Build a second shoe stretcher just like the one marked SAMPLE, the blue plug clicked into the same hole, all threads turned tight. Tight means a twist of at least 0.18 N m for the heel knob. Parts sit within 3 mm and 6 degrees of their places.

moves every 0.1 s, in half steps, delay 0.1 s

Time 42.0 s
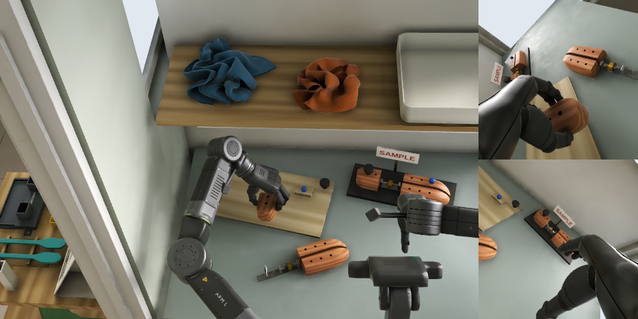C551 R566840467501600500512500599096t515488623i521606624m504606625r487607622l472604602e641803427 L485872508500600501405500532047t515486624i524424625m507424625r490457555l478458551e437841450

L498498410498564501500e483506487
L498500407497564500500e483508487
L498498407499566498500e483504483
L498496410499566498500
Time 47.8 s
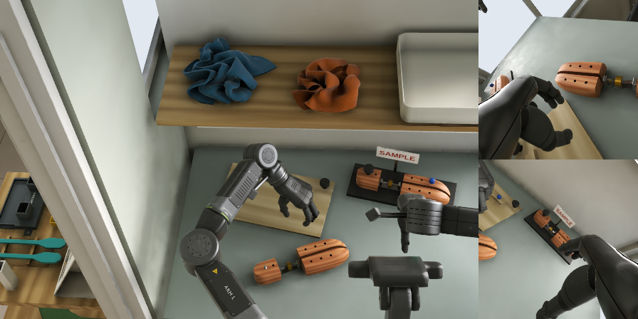C551 R566839467501600500512500599096t515488623i521606624m504606625r487607622l472604602e641802427 L507878510500600499406501535044t515483624i524424625m507424625r490460566l479461560e448839457

L558500592503436500500
L558498589503438500500e559490529
L557498587503440500500e565486527
L556496586503442500500e571488525
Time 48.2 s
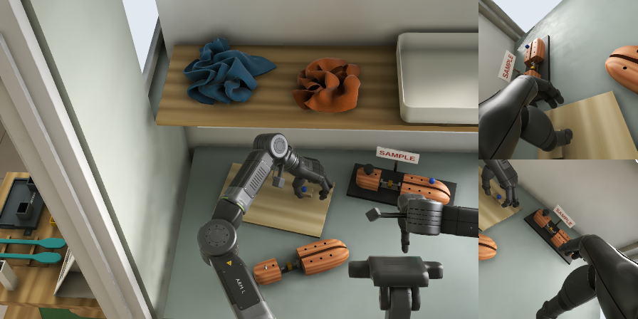C551 R566840467501600500512500599096t515488623i521606624m504606625r487607622l472604602e641803427 L518878528500600499400500493044t515483624i524424625m507424625r490460566l479461560e460837463

L549494573503450500500e567492520
L536498553503462500500
L520500530503476500500
L507500512
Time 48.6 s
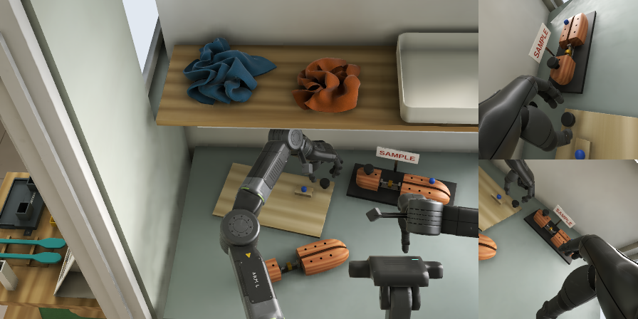C551 R567840467500600500512500599096t515488623i521606624m504606625r487607622l472604602e641803427 L527878541500600499407500463044t515483624i524424625m507424625r490460566l479461560e470836466

L501498502
hold
hold
hold
hold
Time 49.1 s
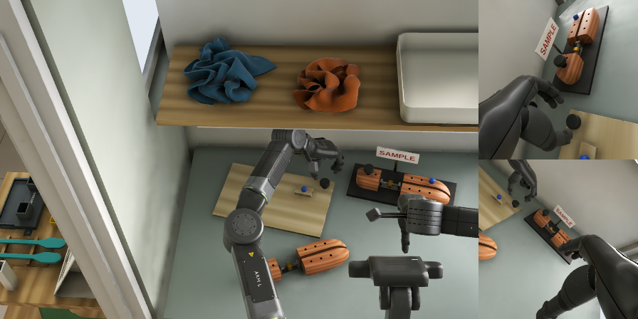C551 R566840467500600500512500599096t515488623i521606624m504606625r487607622l472604602e641803427 L527878542500600500408500461044t515483624i524424625m507424625r490460566l479461560e470836466

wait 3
L498514497
L496530495
L496540495
L499536496t500497500i500502500m500502500
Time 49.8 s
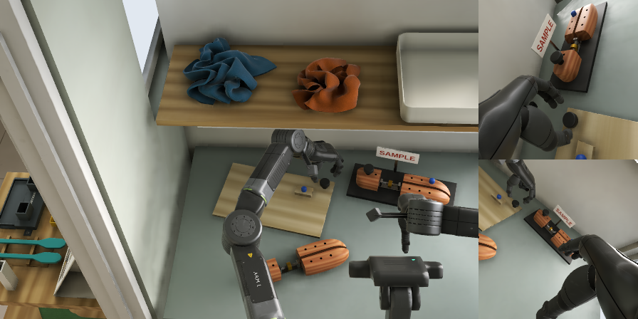C551 R566840467500600500512500599096t515488623i521606624m504606625r487607622l472604602e641803427 L527883542500600500408500461044t515483624i524424625m507424625r490460566l479461560e469838466

L500534497t500491500i500508500m500508500
L500526497t500488500i500512500m500511500
L500516497t500489500i500512500m500512500
Lt500499500i500501500m500501500
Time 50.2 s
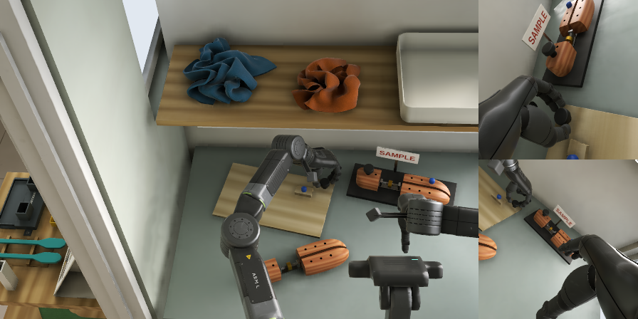C551 R566840467500600500512500599096t515488623i521606624m504606625r487607622l472604602e641803427 L527889542501600500408501461023t515473625i524435626m507434626r490460566l479461560e468841466

Lt500496498i499500499m500501499r500500499l500500499
Lt501491497i499502499m499503498r500500497l501500497
Lt501490497i499504499
Li500505499m500505499r500500497l501500497
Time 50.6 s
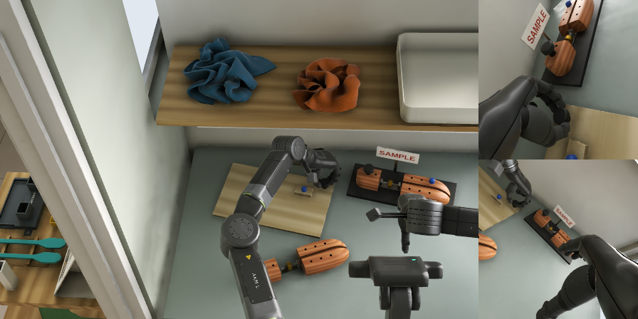C551 R566840467500600500512500599096t515488623i521606624m504606625r487607622l472604602e641803427 L527889542500600500408500461023t515471624i523434625m506434625r490460564l479461557e468841466

Lr500500497l501500497
Lr500500497
Lt500491498r500500497l500500498
hold
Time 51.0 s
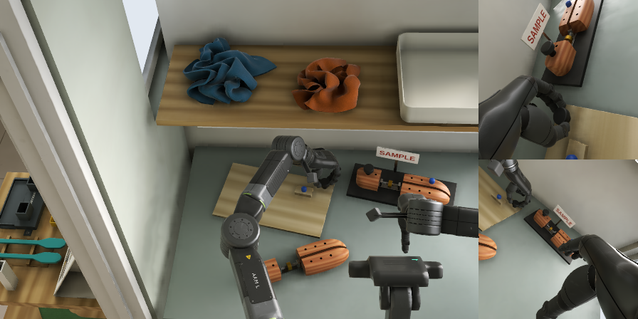C551 R566840467500600500512500599096t515488623i521606624m504606625r487607622l472604602e641803427 L527889542500600500408500461022t515471624i524435625m507434625r490460559l479461554e468841466

Lr500499497l500499498
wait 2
Lr499499498l500499499
Ri501500500r500492501l500499501
Ri502500500m501500500r500462496l502480507
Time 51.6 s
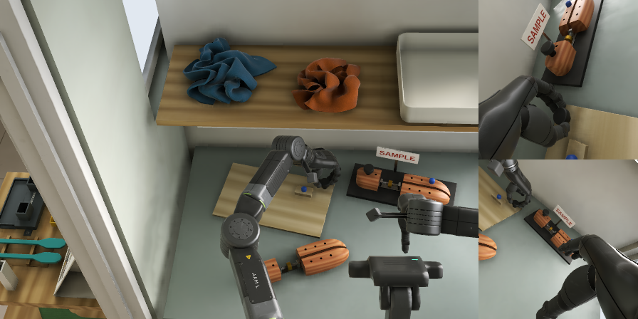C551 R566840467500600500512500599096t515488623i521606624m504606625r487605622l472604602e641803427 L527889542500600500408500461022t515471624i524435625m507434625r490459557l479459552e468841466

Rm502500500r502438471l505448498 Lr500498499l500499499
Ri502500500m502500500r502448450l507438471
Rr503476452l505461452
Rl502488465
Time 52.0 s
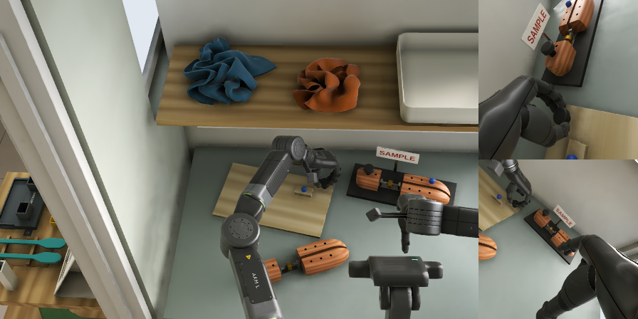C551 R566840467500600500512500599096t515488623i524605624m506606625r490540571l479537569e641803427 L527889542500600500408500461022t515471624i524435625m507434625r490457556l478458551e468841466

Rl500501484
hold
R494504499501496502500t500505501i500491501m500494500l500501497 L498490494500496500500
R482516503504490505500t500511501i500486501m500489500 L496472488500492500500e488478494
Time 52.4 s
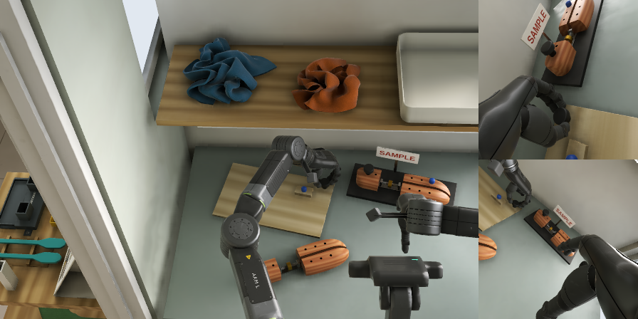C551 R566840467500600500511500599096t515489623i524602625m506605625r490540567l478539561e641803427 L527889542500600500408500460022t515471624i524435625m507434625r490457556l478458551e467841466

R464532509504480509500t500511501i500487500m500488500 L485458476500478500500e461460481
R445548513506470515500t500513500i500489500m500488500 L474456457501462502500e431446464
R433560517506464518500t500512500i500488500m500488500 L462468438500448500500e413440450
R427566519507460520500t500512500i500488500m500488500 L458478429500440500500e421432444
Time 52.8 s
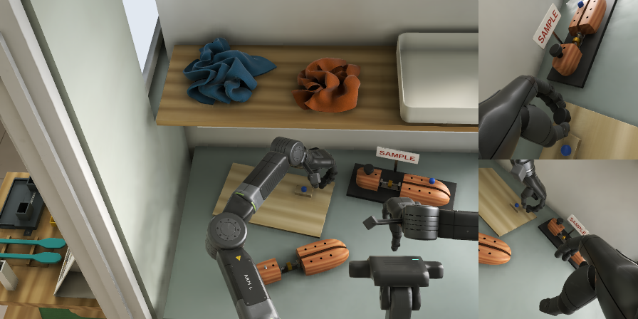C551 R554850470490599503490496599062t515507624i524582625m506586625r490540567l478539560e641809432 L521882533500600501423500436022t515471624i524435625m507434625r490457556l478458551e455831459

R427568522507458522500t500512500i500488500m500488500 L457484428499436498500m499506498
R427570522505456524500t500511500i500488500m500488500 L459486428499436498500
R428570523502456523500t500510500i500488500m500488500 L459488428497436500500e455460449
R426568525501456524500t500509500i500488500m500488500 L458486429498436501500e462472456
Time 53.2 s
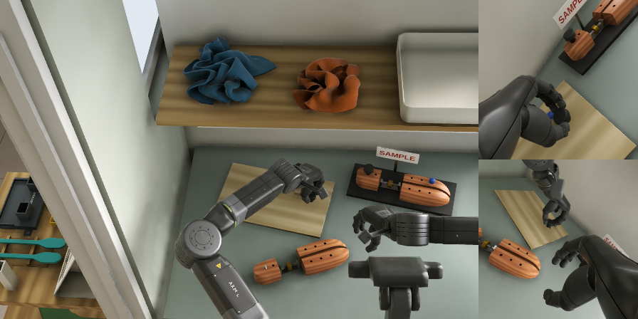C551 R539864475475597499462491592033t515520624i524567626m506571625r490540567l478539560e640823441 L512879519500600500457501410022t515471624i524435625m506434625r490457556l478458551e443819447

R428566523501458524500t500510500i500494500m500488500 L456488430498436501500e466486463
R429566522499458523500t500510500i500496500m500495500 L457486428498434501500e469492468
R440556519499464518500t500501500 L457486428498434501500e475494473
R456540515498474514500t501507498i499494499m500495498r500500498l501500499 L457486428498436501500e477504479
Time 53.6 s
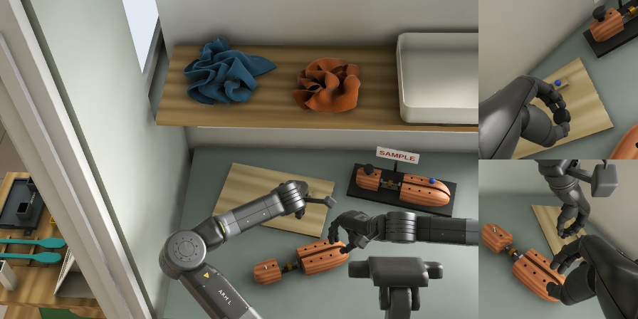C551 R527875478465593490443487581018t515529625i524562626m506563626r490540567l478539560e636838447 L505877507501600501494501400022t515471624i524435625m506434625r490457556l478458551e436817440

R476522511500484510500t500502500i500499500m500497500r500500499l501500500 L458486429498436501500e487500485
R490508503t500505499i499498499m500498499 L458486429498436501500
R497500500t501514496i499494498m500494498r500501498l500500498 L457484428498434501500
Rt499500500i500501500m500499500r500500501l500499500 L457486428497434502500e496498495
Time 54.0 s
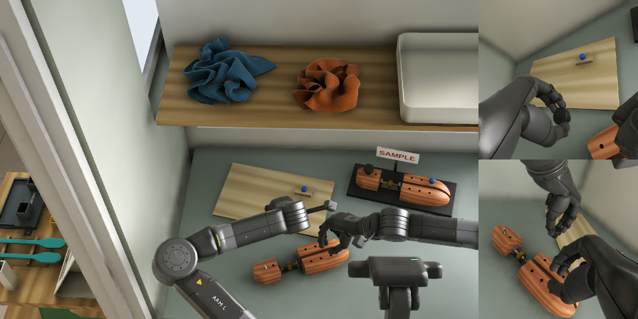C551 R523878480462592488438484576007t516536623i523557624m506559624r490540565l479539559e634843449 L496875494501600501536501407022t515471624i524435625m506434625r490457556l478458551e433817436

Rt500505498i500498499m500497499r500500499l500500499 L457486428497434502500e499500498
Rt499493502i501505501m500504501r500500501l500500501 L457488428497434502500
Rm500503501 L458486429497436502500
L459486431497438502500e503478488
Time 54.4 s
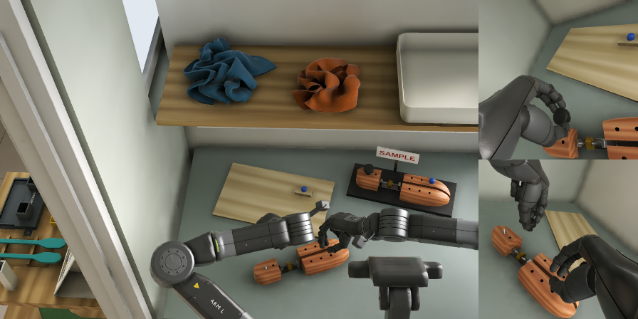C551 R523878480462591488438484577011t515534624i524560625m506560625r490540566l479539559e634843449 L486873478501600501576501435022t515471624i524435625m506434625r490457556l478458551e432816434

Rt500498501m500501501 L466488440497448502500e502478486
L474490455497460502500
L486494471496476501500
L495496486497488500500
